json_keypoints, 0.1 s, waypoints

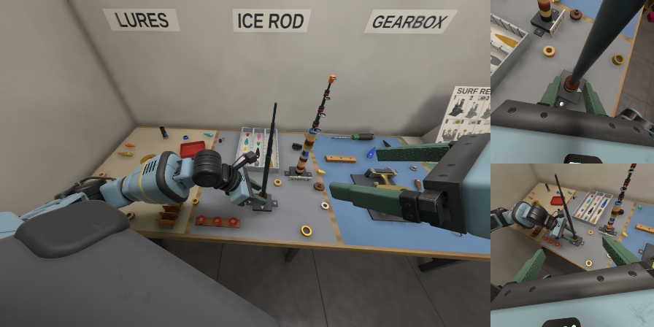R 414 -51 332, 38 68 -63, 87 -49 0, 110. L 490 122 58, 41 -54 -74, -80 -60 -1, 43. Base. Head 26 46. Camera 203 35 504, 63 30 -72, 44 -90 0
{"right": {"points": [368.0, -132.1, 407.6, 357.3, -18.9, 332.3, 470.2, -82.4, 332.3]}, "left": {"points": [440.2, 186.8, 146.5, 464.9, 103.6, 57.9, 514.9, 141.1, 58.7]}, "base": [0.0, 0.0, 0.000], "head": [0.452, 0.800]}

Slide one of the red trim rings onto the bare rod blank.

{"right": {"points": [368.9, -132.0, 407.4, 357.1, -19.1, 331.8, 470.7, -81.5, 332.0]}, "left": {"points": [411.1, 227.0, 153.8, 435.0, 143.2, 65.5, 485.2, 180.4, 65.9]}, "base": [-0.3, 0.0, 0.000], "head": [0.455, 0.793]}
